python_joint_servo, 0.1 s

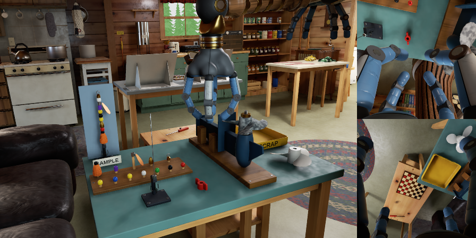R joints 14 89 -79 83 88 -101 -21, 717 55 423, 0 0 -100, 0 100 0, 195, tips 0 -110 179, 109 0 179, 0 109 179, -109 0 179. L joints -21 83 106 135 -73 -83 51, 372 508 225, 0 1 -100, 98 -22 0, 51, tips 0 35 179, 35 0 179, 0 -35 179, -34 0 179. Torso joints 415. Camera -388 604 439, 96 0 -29, -1 -100 -3
right.servo_j([0.243, 1.557, -1.380, 1.444, 1.529, -1.759, -0.374])
right.gripper.move(0.195)
right.move_thumb(0.000, -0.110, 0.179)
right.move_index(0.109, 0.000, 0.179)
right.move_middle(0.000, 0.109, 0.179)
right.move_ring(-0.109, 0.000, 0.179)
left.servo_j([-0.364, 1.457, 1.858, 2.357, -1.273, -1.448, 0.891])
left.gripper.move(0.051)
left.move_thumb(0.000, 0.035, 0.179)
left.move_index(0.035, 0.000, 0.179)
left.move_middle(0.000, -0.035, 0.179)
left.move_ring(-0.034, 0.000, 0.179)
torso.move(0.415)

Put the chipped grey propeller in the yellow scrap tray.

right.servo_j([0.243, 1.556, -1.380, 1.446, 1.529, -1.758, -0.374])
left.servo_j([-0.488, 1.501, 1.824, 2.382, -1.336, -1.449, 0.970])
